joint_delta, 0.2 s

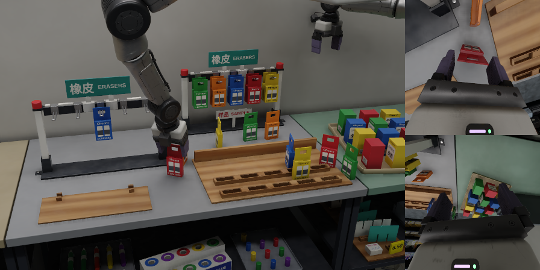R joints 20 49 -38 106 51 -91 32, 430 -329 1155, 0 1 -100, 7 -100 -1, 94. L joints 37 60 -108 89 22 -13 34, 294 377 952, 23 -25 -94, -73 -68 0, 66. Torso joints 719. Base. Camera -835 868 1583, 80 -42 -43, -46 -89 0

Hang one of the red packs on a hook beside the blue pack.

L492495506490496503502500 B500500500
